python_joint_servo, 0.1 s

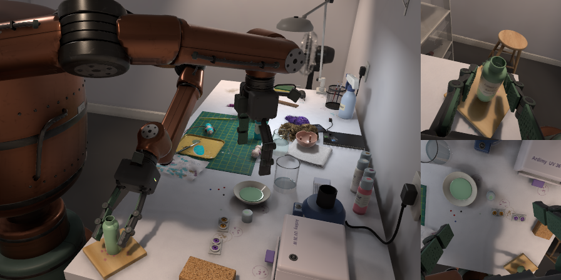R joints 109 20 -104 47 -58 79 13, 665 71 195, 0 0 -100, 50 -86 0, 138. L joints 71 44 -103 113 -33 -1 93, 387 -141 63, -4 -87 -50, -100 5 0, 52. Torso joints 342. Camera 754 -658 628, -23 85 -47, 96 27 2
right.servo_j([1.909, 0.340, -1.812, 0.817, -1.018, 1.371, 0.225])
right.gripper.move(0.138)
left.servo_j([1.242, 0.765, -1.804, 1.964, -0.581, -0.018, 1.622])
left.gripper.move(0.052)
torso.move(0.342)

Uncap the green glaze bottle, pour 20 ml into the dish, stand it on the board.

right.servo_j([1.909, 0.339, -1.812, 0.816, -1.018, 1.372, 0.226])
left.servo_j([1.206, 0.843, -1.780, 1.998, -0.597, 0.025, 1.597])
left.gripper.move(0.075)
